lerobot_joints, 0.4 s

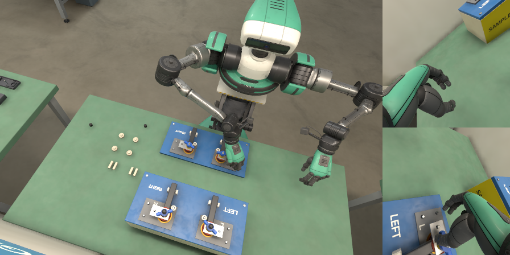R joints 115 32 -106 107 -96 54 -146, 485 14 72, -9 -10 -99, 70 70 -13, 55, tips 14 9 125, 24 79 125, 6 79 125, -10 41 65, -21 39 59. L joints 141 80 -121 121 76 -67 44, 500 302 153, 1 -1 -100, -100 0 -1, 32, tips 15 -23 124, 24 -70 126, 6 -70 126, -10 -40 66, -21 -39 60. Torso joints 206. Base. Camera 947 -126 990, -52 -8 -85, -27 96 8
{"right_j1.pos": 115.3, "right_j2.pos": 31.8, "right_j3.pos": -105.5, "right_j4.pos": 106.9, "right_j5.pos": -95.8, "right_j6.pos": 54.0, "right_j7.pos": -145.9, "right_grip.pos": 57, "right_thumb_x.pos": 14.3, "right_thumb_y.pos": 9.3, "right_thumb_z.pos": 124.8, "right_index_x.pos": 24.1, "right_index_y.pos": 79.4, "right_index_z.pos": 125.0, "right_middle_x.pos": 5.7, "right_middle_y.pos": 79.0, "right_middle_z.pos": 125.0, "right_ring_x.pos": -10.2, "right_ring_y.pos": 40.7, "right_ring_z.pos": 65.4, "right_little_x.pos": -21.2, "right_little_y.pos": 39.1, "right_little_z.pos": 59.5, "left_j1.pos": 141.2, "left_j2.pos": 80.2, "left_j3.pos": -120.5, "left_j4.pos": 121.2, "left_j5.pos": 76.2, "left_j6.pos": -66.9, "left_j7.pos": 44.1, "left_grip.pos": 33, "left_thumb_x.pos": 15.1, "left_thumb_y.pos": -23.1, "left_thumb_z.pos": 124.4, "left_index_x.pos": 23.5, "left_index_y.pos": -69.8, "left_index_z.pos": 125.6, "left_middle_x.pos": 6.5, "left_middle_y.pos": -70.3, "left_middle_z.pos": 125.8, "left_ring_x.pos": -9.7, "left_ring_y.pos": -40.2, "left_ring_z.pos": 65.7, "left_little_x.pos": -21.3, "left_little_y.pos": -38.7, "left_little_z.pos": 59.6, "t1.pos": 206.5, "forward.pos": 0.0, "left.pos": 0.0, "turn_left.pos": 0.0}

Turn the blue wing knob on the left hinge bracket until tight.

{"right_j1.pos": 113.4, "right_j2.pos": 33.9, "right_j3.pos": -104.5, "right_j4.pos": 101.3, "right_j5.pos": -92.5, "right_j6.pos": 53.5, "right_j7.pos": -154.8, "right_grip.pos": 51, "right_thumb_x.pos": 16.3, "right_thumb_y.pos": 15.6, "right_thumb_z.pos": 124.3, "right_index_x.pos": 24.0, "right_index_y.pos": 79.6, "right_index_z.pos": 125.0, "right_middle_x.pos": 5.7, "right_middle_y.pos": 79.0, "right_middle_z.pos": 124.9, "right_ring_x.pos": -10.3, "right_ring_y.pos": 40.7, "right_ring_z.pos": 64.7, "right_little_x.pos": -20.9, "right_little_y.pos": 39.1, "right_little_z.pos": 59.4, "left_j1.pos": 141.2, "left_j2.pos": 80.2, "left_j3.pos": -120.5, "left_j4.pos": 121.3, "left_j5.pos": 76.2, "left_j6.pos": -67.0, "left_j7.pos": 44.2, "left_grip.pos": 33, "left_thumb_x.pos": 15.2, "left_thumb_y.pos": -22.3, "left_thumb_z.pos": 124.5, "left_index_x.pos": 23.5, "left_index_y.pos": -69.2, "left_index_z.pos": 125.6, "left_middle_x.pos": 6.5, "left_middle_y.pos": -69.6, "left_middle_z.pos": 125.7, "left_ring_x.pos": -9.5, "left_ring_y.pos": -40.1, "left_ring_z.pos": 65.3, "left_little_x.pos": -21.1, "left_little_y.pos": -38.7, "left_little_z.pos": 59.6, "t1.pos": 206.4, "forward.pos": 0.0, "left.pos": 0.2, "turn_left.pos": 0.0}
